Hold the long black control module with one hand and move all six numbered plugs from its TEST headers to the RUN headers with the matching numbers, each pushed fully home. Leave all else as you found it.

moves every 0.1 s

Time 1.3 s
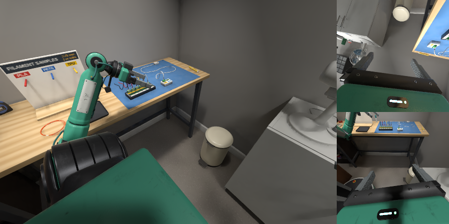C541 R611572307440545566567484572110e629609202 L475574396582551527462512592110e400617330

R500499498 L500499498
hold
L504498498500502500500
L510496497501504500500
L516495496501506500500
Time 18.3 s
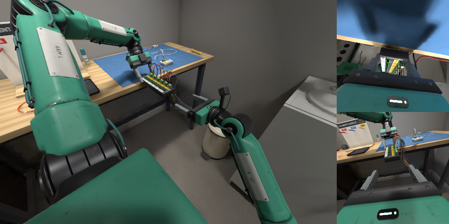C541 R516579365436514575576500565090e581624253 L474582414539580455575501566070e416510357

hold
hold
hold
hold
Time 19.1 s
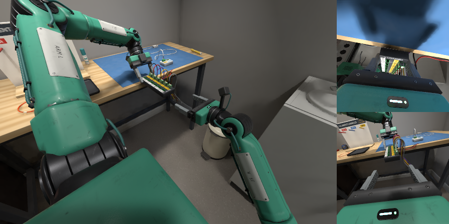C541 R516579365436514575576500565090e581624253 L474582414539580455575501566070e416510357

hold
hold
hold
hold
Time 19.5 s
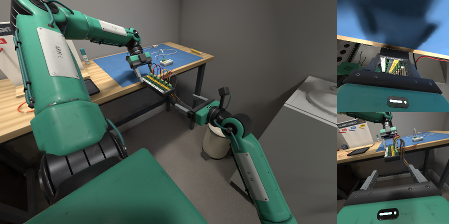C541 R516579365436514575576500565090e581624253 L474582414539580455575501566070e416510357

hold
hold
hold
hold
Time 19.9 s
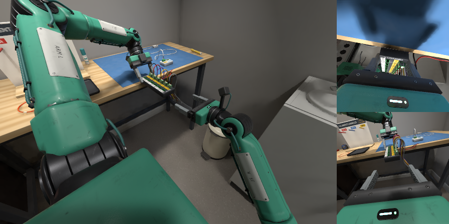C541 R516579365436514575576500565090e581624253 L474582414539580455575501566070e416510357

hold
hold
Re515490500
Re532479501
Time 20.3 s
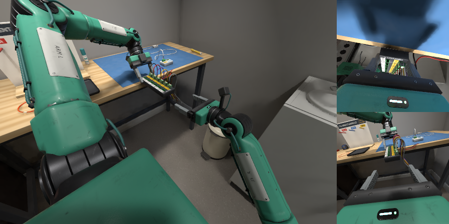C541 R516579365436514575576500565090e583622253 L474582414539580455575501566070e416510357

Re539471502
Re537468502
Re534466503
R499498498e531464503
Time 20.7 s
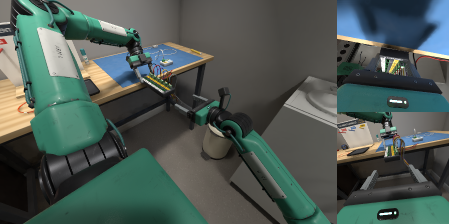C541 R516580365436514575576500565090e599610253 L474582414539580455575501566070e416510357

Re528462504
Re524462504
R500499499501500501490e519465504
R495500505502499502500e506478507 L500499498
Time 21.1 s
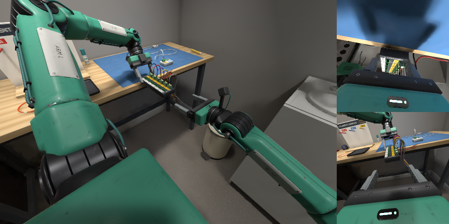C541 R515579365436513575576500565080e609595255 L474582414539580455575501566070e416510357

R488502512503499502500e492493512 L500501498
R479504521504499504500e479501518 L500502498
R473505528506499505500e472500523 L500501498
R472505529507499505500e472494525 L500500498
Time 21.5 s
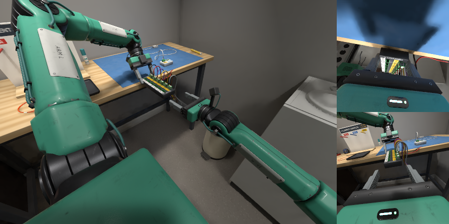C541 R507582374434505575575500566080e602593262 L474584414539580455575501566070e416510357

R474504527506500504500e474487525
R477502525503500503500e477480523
R479500522
R482499519
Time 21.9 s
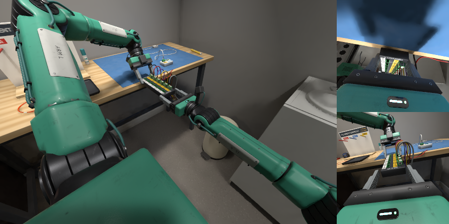C541 R498583384433498575575500567080e592585271 L474584414540580455575501566070e416510357

R485499516
R489499512e484481514
R492499508
R495499503
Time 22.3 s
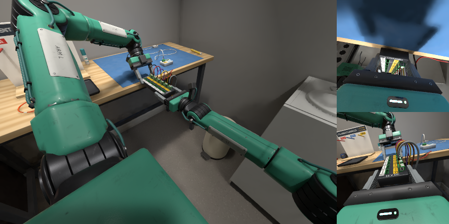C541 R492583391433498575575500567080e586578277 L474584414540580455575501566070e416510357

hold
hold
hold
hold
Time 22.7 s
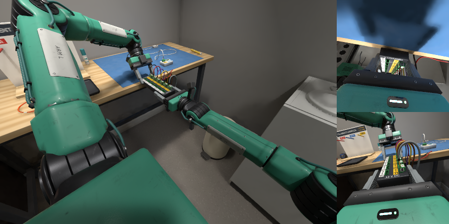C541 R492583392434499575575500566080e586578277 L474584414540580455575501566070e416510357

R500499498501500500460
R500499498501500500460
R500499499500500500460
R499499498500500500490
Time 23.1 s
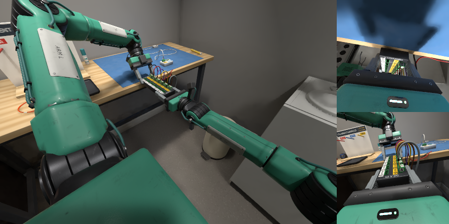C541 R492583392433498575575500567070e586577277 L474584414539580455575501566070e416510357

R499499498500500500490
R499499498500500500490
hold
hold
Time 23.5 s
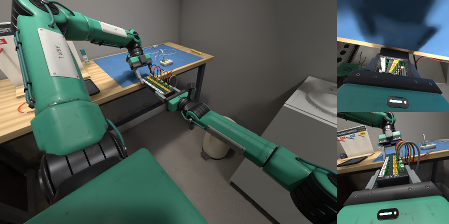C541 R492583392434498575575500566070e586578277 L474584414539580455575501566070e416510357

hold
hold
hold
hold
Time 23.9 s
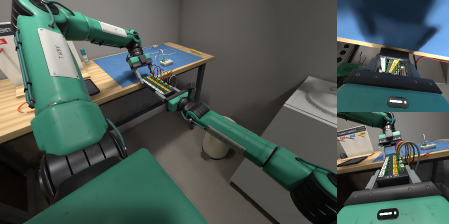C541 R492583392434498575575500566070e585578277 L474584414539580455575501566070e416510357

hold
hold
hold
L500498499
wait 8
L500499498500500500514
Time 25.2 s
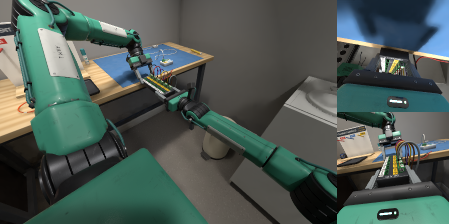C541 R492583392434498575575500566070e585578277 L474584414539580455575501566070e416510357

hold
hold
hold
R500498497 L499494499501500500500
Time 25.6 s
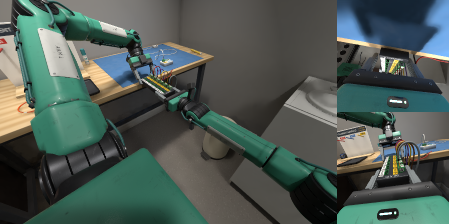C541 R492583392434498575575500566070e585578277 L474584413539580455575501566084e416510357

R502497494 L499486500502500501500
R505496492 L499478500503500503460
R507498490 L499473501505500504460
R506503491 L501473503507500505460
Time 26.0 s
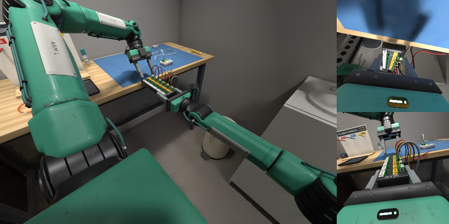C541 R494583389434499575575500566070e588580275 L473575415536584460575500566047e417505355

R502510494 L504476505509500508463e517478494
R500518497 L507483506510501509500e520478495
R500527498 L508494504509501508500e517483497
R499528499 L509501500507500506500
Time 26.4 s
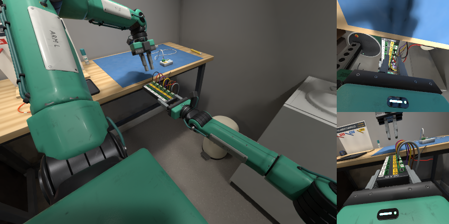C541 R494593389433499575575500567070e588583274 L476570417525592471575501566021e423496352

R498523499 L512500493
R497515500 L513497490502500501500
R495505503 L508498493
R494499505 L502501498
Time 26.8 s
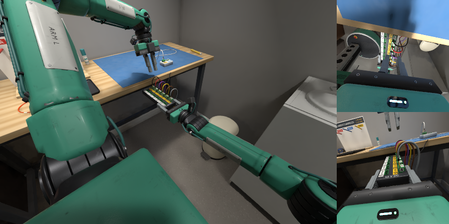C541 R493599390433499575575500567070e585584275 L480570415523594473575501566021e425493350

R495497504 L498505502
R496495502 L497506502
R498492500
R500492499
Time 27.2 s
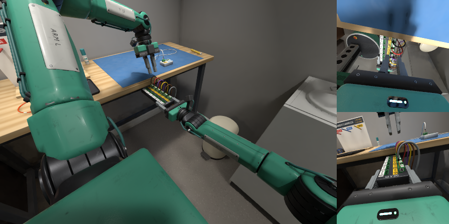C541 R492597392433499575575500567070e584582277 L480572416523594473575500566021e425495351

hold
hold
hold
hold
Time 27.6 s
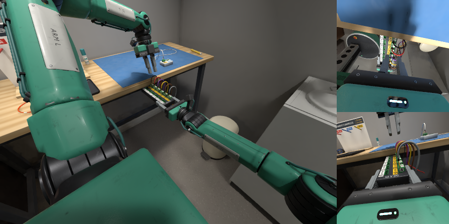C541 R492597392433499575575500567070e584581277 L480572416523594473575500566021e425495351

hold
hold
hold
R499497498
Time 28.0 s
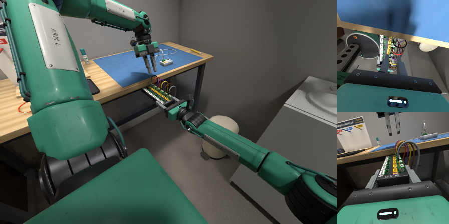C541 R492597392433499575575500567070e584581277 L480572416523594473575500566021e425495351

hold
R499497497
hold
hold
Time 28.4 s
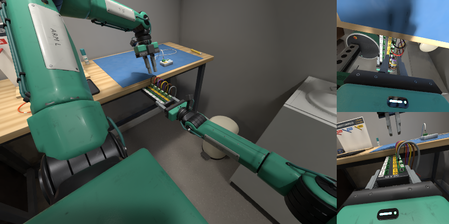C541 R492597391433499575575500567070e584582277 L480572416523594473575500566021e425495351

hold
hold
hold
hold
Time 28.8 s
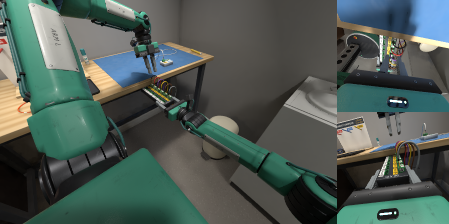C541 R492597391433499575575500567070e584582277 L480572416523594473575500566021e425495351

hold
hold
hold
hold
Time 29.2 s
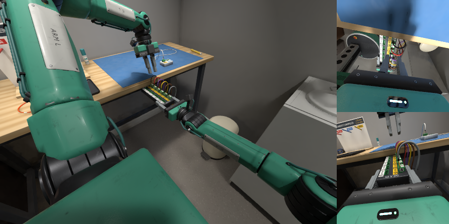C541 R492597391433499575575500567070e584582277 L480572416523594473575500566021e425495351

hold
hold
hold
hold
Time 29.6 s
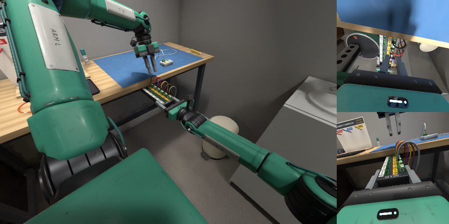C541 R492597391433499575575500567070e584582277 L480572416523594473575500566021e425495351

hold
hold
hold
hold
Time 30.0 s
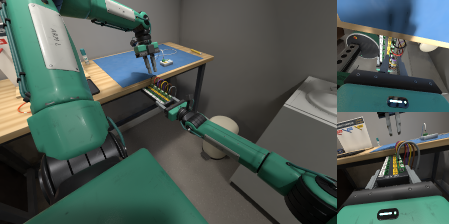C541 R492597391433499575575500567070e584582277 L480572416523594473575500566021e425495351

hold
hold
hold
hold
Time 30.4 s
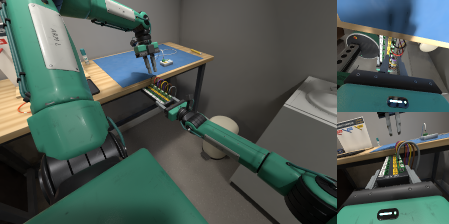C541 R492597391433499575575500567070e584582277 L480572416523594473575500566021e425495351

R500497499 L498505499
R500496499 L496512500499499499500
L497518499
L500522497e502508507
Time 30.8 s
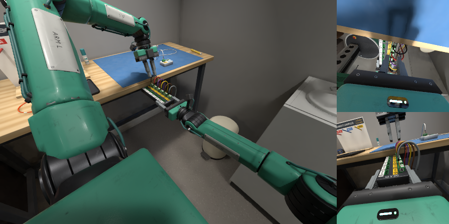C541 R492596392433499575575500567070e584581277 L479579416524593472575500567021e424497353

L504523493
L506523491
L506521491
L505518492
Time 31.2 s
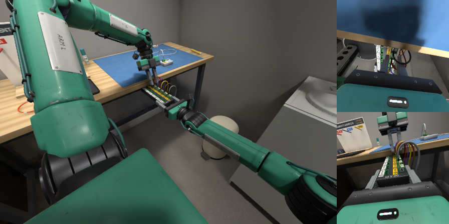C541 R492596392433499575575500567070e584581277 L481589413524593472575501567021e424500355

L504512493
L503507495
L501503497
hold
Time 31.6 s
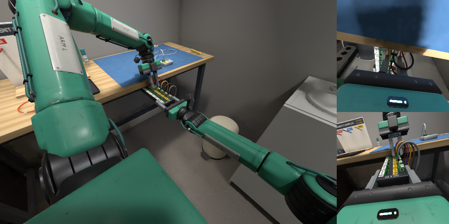C541 R492596392433499575575500567070e584581277 L482592412524593472575500567021e424501356

hold
L500498498500500500479
hold
hold
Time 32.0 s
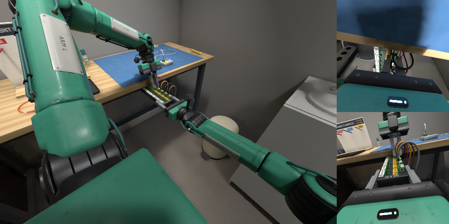C541 R492596392433499575575500567070e584581277 L482592412524593472575501567014e424501356

hold
hold
hold
hold
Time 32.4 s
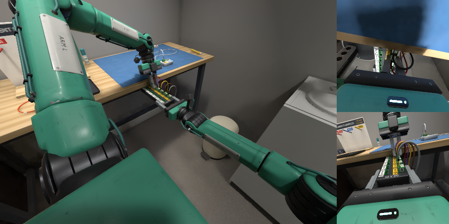C541 R492596392433499575575500567070e584581277 L482592412524593472575500567014e424501356

hold
hold
hold
hold
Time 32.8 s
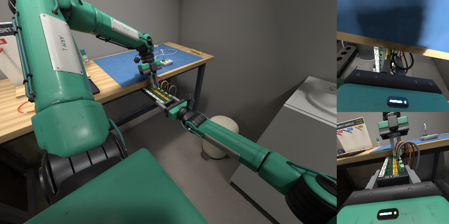C541 R492596392433499575575500567070e584581277 L482592412524593472575500567014e424501355

hold
hold
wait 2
L500495499
L500491499
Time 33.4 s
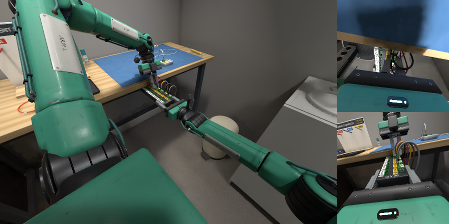C541 R492596392433499574575500567070e584581277 L482592412524593472575501567014e424501355

R500498498 L500486498e504495498
L500481498
L500478498
L500481499
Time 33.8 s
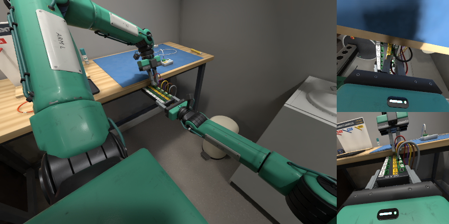C541 R492596392433499575575500567070e584581277 L483586412524593473575500567014e424498353

L499493499
hold
hold
hold
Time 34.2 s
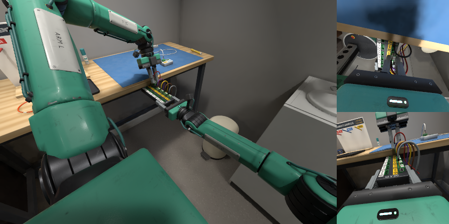C541 R492596392433499575575500567070e584581277 L482584412524593472575501567014e424497353

hold
hold
hold
hold
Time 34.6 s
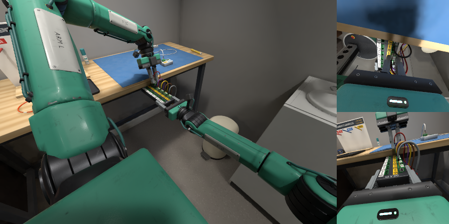C541 R492596392433499575575500567070e584581277 L482585412524593472575501567014e424497353

hold
hold
hold
hold
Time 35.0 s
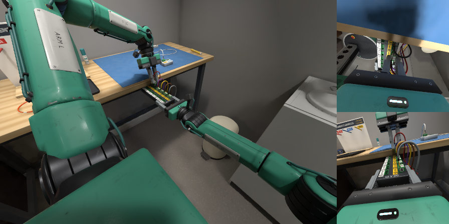C541 R492596392433499575575500567070e584581277 L482585412524593472575501567014e424497353

hold
L500498499
hold
hold
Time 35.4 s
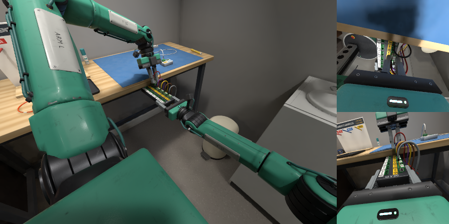C541 R492596392433499575575500567070e584581277 L482584412524593472575501567014e424497353

hold
hold
hold
hold
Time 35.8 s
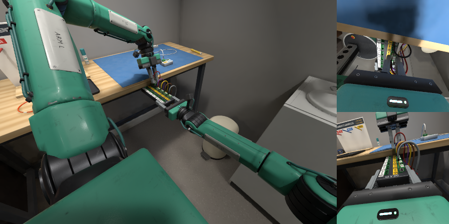C541 R492596392433499575575500567070e584581277 L482584412524593472575501567014e424497353

hold
hold
hold
L500497498
R501499496 L501490499
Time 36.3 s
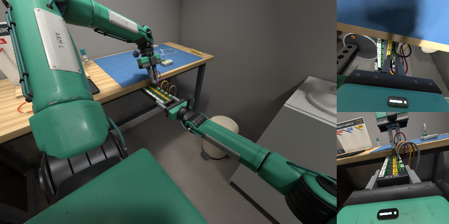C541 R492596392433499575575500567070e584581277 L482584412524593472575501567014e424497353

R503501494 L501482500
R505500492 L503477500
R506496491 L503474498
R504488493 L499470497500500499500e502491493
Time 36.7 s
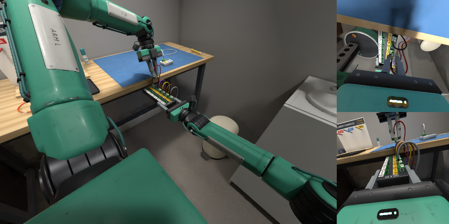C541 R494596389434499575575500566070e587584275 L483574412524593472575500567014e425495351

R502480496 L494468496
R499472497 L487469492
R499470498 L483472489
R499472499 L484481489
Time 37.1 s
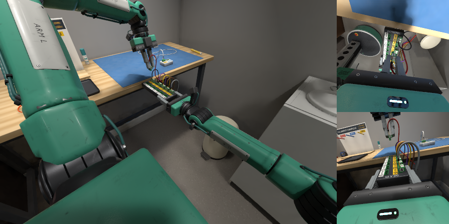C541 R494585389433499575575500567070e589582274 L478562409525593473574499567014e421491345

R498478500 L486493493
R496487502 L487508500e497504502
R494495505 L488519506
R494498505 L490523508
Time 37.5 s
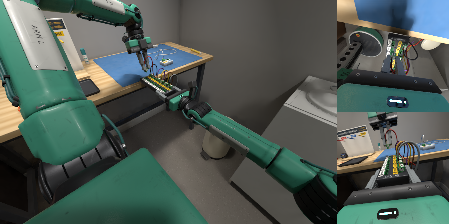C541 R493582391433499575575500567070e587579276 L473566410525593472575500567014e418492344

R495499504 L492522508
R497501501 L495517504
R498502498 L498513500
L499506498
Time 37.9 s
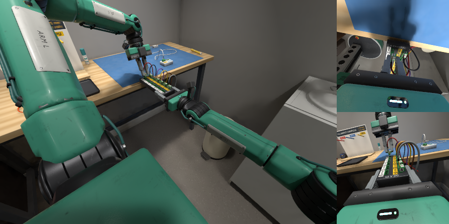C541 R491583392433498575575500567070e586577277 L471575412525593472575500567014e417496347

L500501498
R500498498
hold
hold
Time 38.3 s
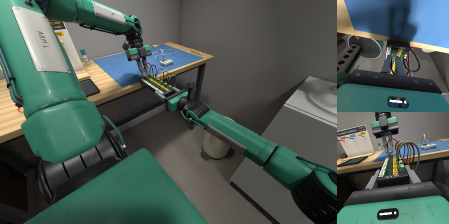C541 R491583392433498575575500567070e586577277 L471575412525593472575500567014e417496348

hold
hold
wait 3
L500500499501500501500
L499502499
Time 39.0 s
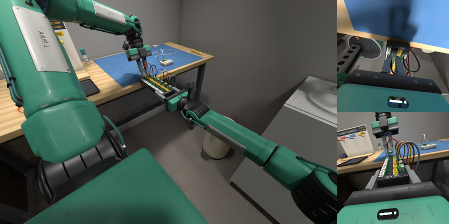C541 R491583392433498575575500567070e586577277 L471575412524593473575500567014e417496348

L499504499
L499505498e503501504
L500506498
L499508498
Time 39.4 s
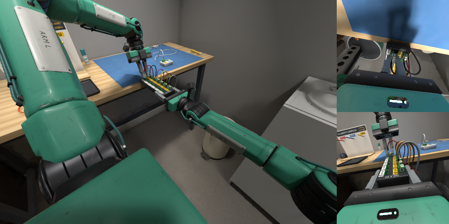C541 R491583392434498575575500566070e585577278 L471577412524593473575500567014e418496348

R500498498 L499510498
L499512498500500500500
L498513498
L498513498
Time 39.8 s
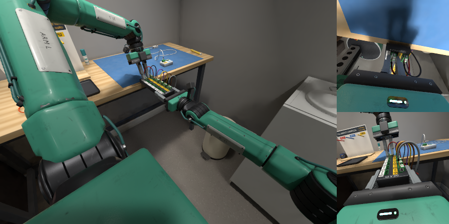C541 R491583392434498575575500566070e585577278 L471579413525593473575499567014e417497349

R500497498 L498511498
hold
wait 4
L498507498
R500498498 L499504498
